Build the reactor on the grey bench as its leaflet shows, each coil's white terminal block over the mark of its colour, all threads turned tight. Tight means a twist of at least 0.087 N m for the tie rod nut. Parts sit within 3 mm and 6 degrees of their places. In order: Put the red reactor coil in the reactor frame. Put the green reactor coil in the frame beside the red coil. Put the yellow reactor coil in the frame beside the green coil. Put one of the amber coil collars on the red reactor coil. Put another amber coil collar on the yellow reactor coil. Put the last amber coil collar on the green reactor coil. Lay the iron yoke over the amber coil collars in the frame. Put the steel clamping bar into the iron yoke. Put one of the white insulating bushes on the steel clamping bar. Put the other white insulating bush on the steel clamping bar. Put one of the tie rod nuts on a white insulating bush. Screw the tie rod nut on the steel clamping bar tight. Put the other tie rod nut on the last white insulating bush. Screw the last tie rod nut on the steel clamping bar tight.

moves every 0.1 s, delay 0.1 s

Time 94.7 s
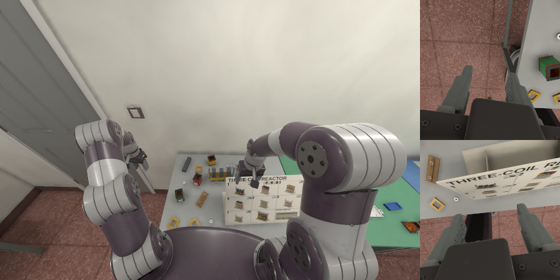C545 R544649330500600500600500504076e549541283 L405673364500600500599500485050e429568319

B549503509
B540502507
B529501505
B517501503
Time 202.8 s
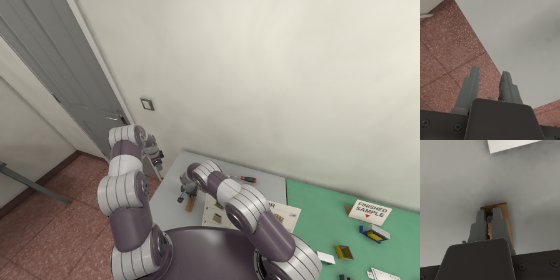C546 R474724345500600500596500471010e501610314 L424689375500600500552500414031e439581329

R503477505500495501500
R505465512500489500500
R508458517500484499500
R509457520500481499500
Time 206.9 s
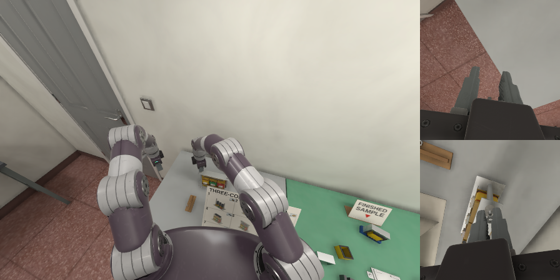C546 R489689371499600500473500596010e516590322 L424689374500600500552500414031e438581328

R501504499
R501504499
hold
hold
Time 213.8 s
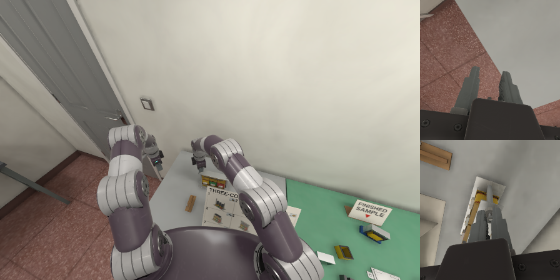C546 R489689371500600500473500596010e516591322 L424688374500600500552500414031e438580328

R501502500
R501504499
R501504499
hold
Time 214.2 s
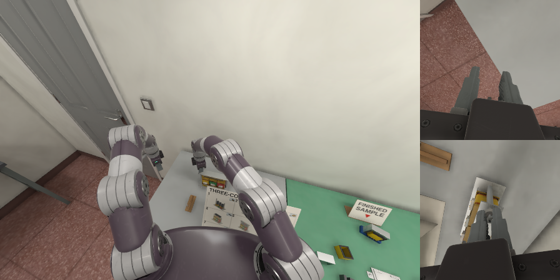C546 R489691371500600500473500596010e516592322 L424688375500600500552500414031e438581329

hold
hold
R501501500500501500510
R501501500500501500507
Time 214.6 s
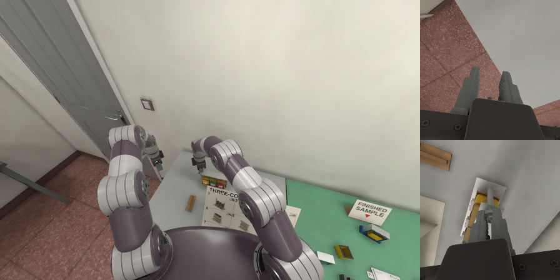C545 R489691372499600500474500596010e516592323 L424689375500600500552500414031e438581329

R501500499500500500500
hold
R502498498
R503498499
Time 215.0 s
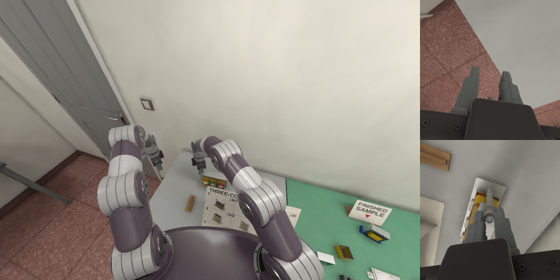C546 R489691371500600500474500597017e516592322 L424689374500600500552500414031e438581328

R503498500501490500500
R502498500500473500500
R501499499500459500500
R501499499500455500500
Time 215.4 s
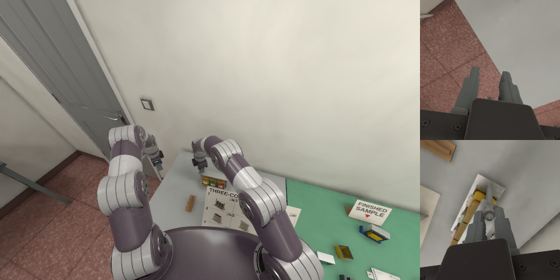C546 R490691372500600500451500587017e516592322 L424689374500600500552500414031e438581328

R501499498501455500500
R501499498500454500500
R501499499500453500500
R501499499500454500500
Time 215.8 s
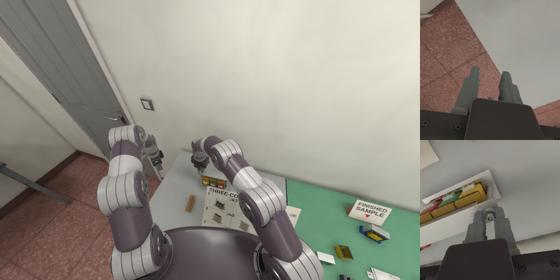C546 R490691372500600499408500538017e516592322 L424689374500600500552500414031e438580328

R501499499500464500500
R501499499500482500500
hold
hold
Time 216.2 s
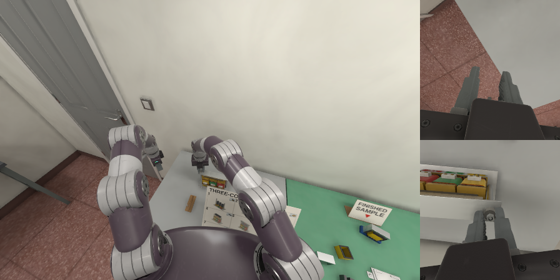C546 R490691372501600499400501498017e516592322 L424689374500600500552500414031e438581328

R501499499501501501483
hold
R501499498500500500500
hold
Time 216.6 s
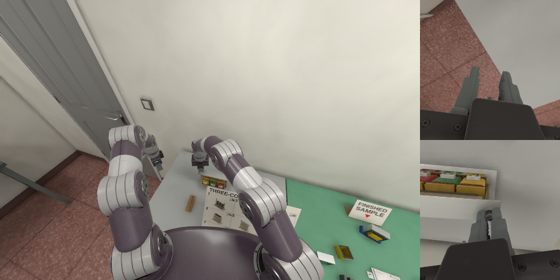C546 R490691372500600500400500498009e516592322 L424689374500600500552500414031e438581328

hold
hold
R501499498500522500500
R501499498500545500500
R501499498500555500500
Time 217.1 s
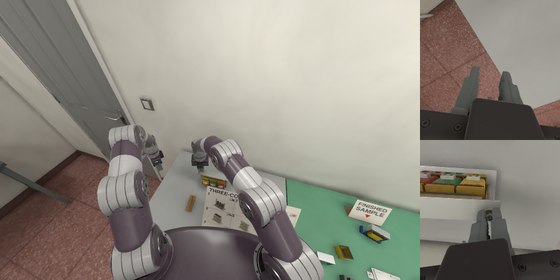C546 R490691372500600500400500509009e516592322 L424689374500600500552500414031e438580328

R501499498500556500500
R501499498500556501500
R500499498500555501500
R500499499500555500500
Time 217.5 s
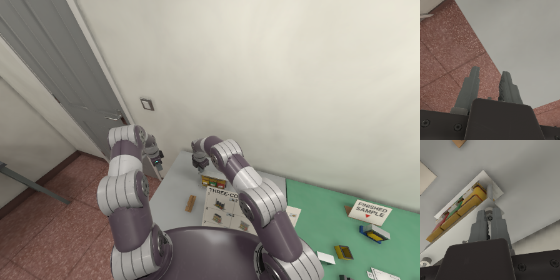C546 R490691371500600500437500578009e516592322 L424689374500600500552500414031e438580328

R500499499499556500500
R500499499500556501500
R500499499500556501500
R500499500500555501500
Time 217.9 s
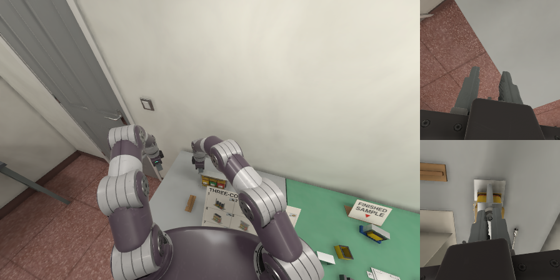C546 R490691371500600500512500599009e516592322 L424688374500600500552500414031e438581328

R500499500500555500500
R500499500500555500500
R500499500501555501500
R500499500501556501500
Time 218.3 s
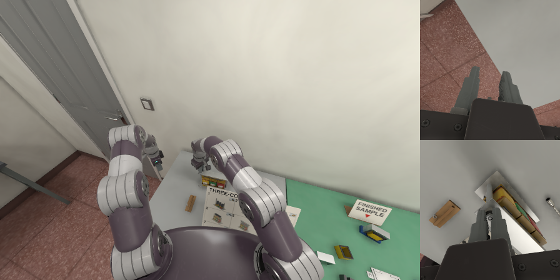C546 R490691371501600500585500553009e516592322 L424689375500600500552500414031e438581329

R501499500500556501500
R501499501500555500500
R501499501501555500500
R501499501501556500500
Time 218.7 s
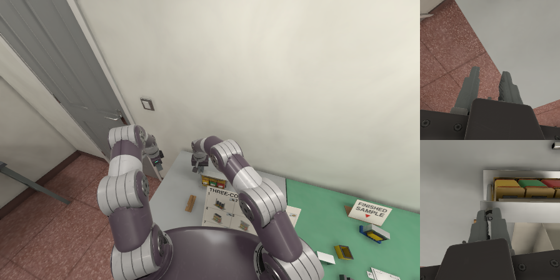C545 R490691371501600499597499476009e516592323 L424689375500600500552500414031e439581329

R501499501501557500500
R502499500501555500500
R502499500501556500500
R502499500501556500500
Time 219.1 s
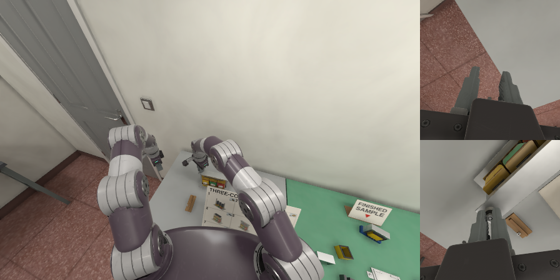C546 R489691371501600500558499419009e516592322 L424689375500600500552500414031e439581329

R502499500501556500500
R502499500500555500500
R502499499500555500500
R502499499500556500500
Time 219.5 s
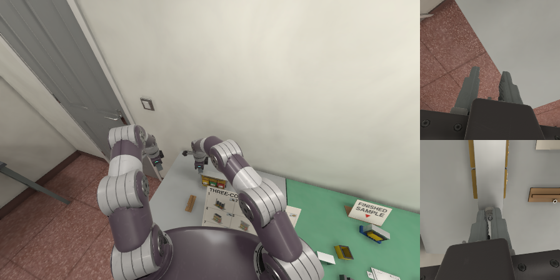C546 R489691372500600500482500402009e516592322 L424689375500600500552500414031e439581329

R502499499500552500510
R502499499500534500507
hold
hold
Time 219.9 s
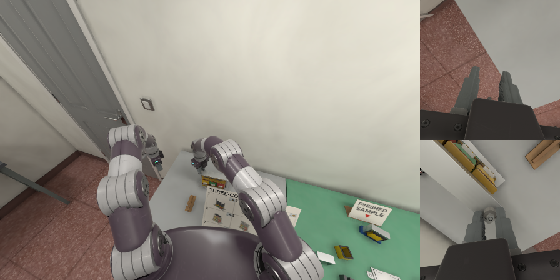C546 R490691372500600499423499436016e516592322 L424689374500600500552500414031e438580328

R501499499501496500500
R501499499501478500500
R501499498500457500500
R501499498500446500500
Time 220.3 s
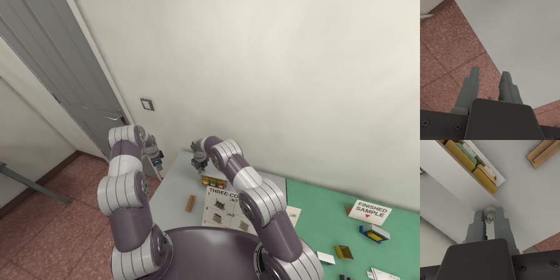C546 R490691372500600500437500422016e516592322 L424689374500600500552500414031e438581328

R501499499500444500500
R501499499500444500500
R501499499500444500500
R501499499500444500500
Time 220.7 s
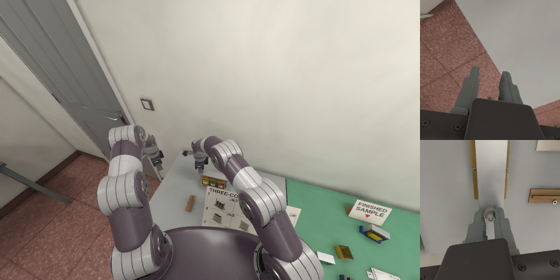C546 R490691372500600500513500401016e516592322 L424689374500600500552500414031e438581328

R501499499500444500500
R501499499500444500500
R501499499500445500500
R501499498500445500500
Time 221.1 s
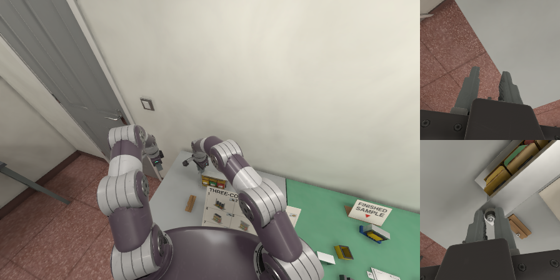C546 R490691372500600500574500433016e516592322 L424689374500600500552500414031e438581328

R501499498500444500500
R501499499500444500500
R501499499500444500500
R501499499500444500500
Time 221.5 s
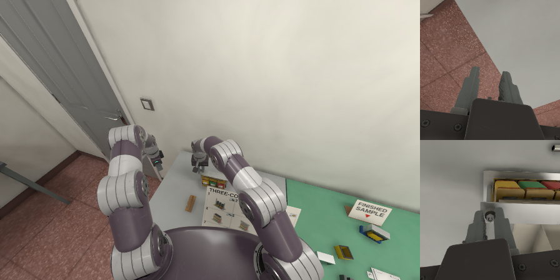C546 R490691372500600500600500507016e516592322 L424689374500600500552500414031e438581328

R501499499500444500500
R501499499500444500500
R501499499500444500500
R501499499500444500500
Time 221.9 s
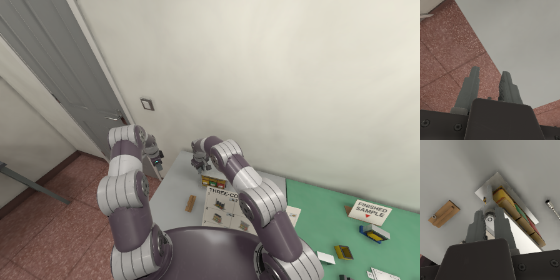C546 R490691372500600500564500577016e516592322 L424689374500600500552500414031e438581328

R501499499500445500500
R501499498500444500500
R501499498501445500500
R501499499501444500500
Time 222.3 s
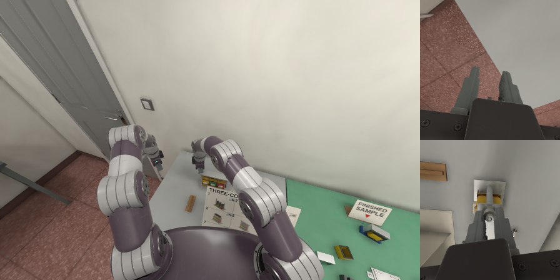C546 R490691372500600500489500599016e516592322 L424689374500600500552500414031e438581328

R501499499500443500500
R501499499500444500500
R501499499500448500500
R501499499500467500500
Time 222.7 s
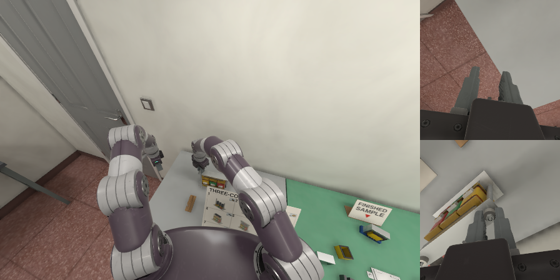C546 R490691372500600500420500561016e516592322 L424689374500600500552500414031e438581328

hold
hold
R501499499500500501484
hold
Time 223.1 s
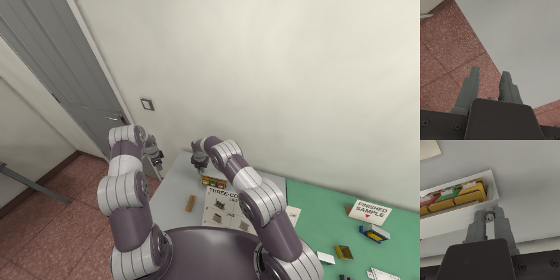C546 R490691372500600500406500535016e516592322 L424689374500600500552500414031e438581328

hold
hold
hold
hold
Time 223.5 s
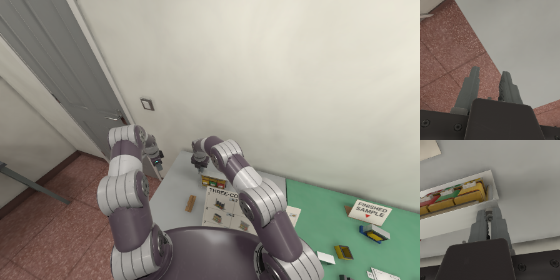C546 R490691372500600500406500535010e516592322 L424689374500600500552500414031e438581328

R501499499500523500500
R501499499500545500500
R501499499500555500500
R501499499500555500500
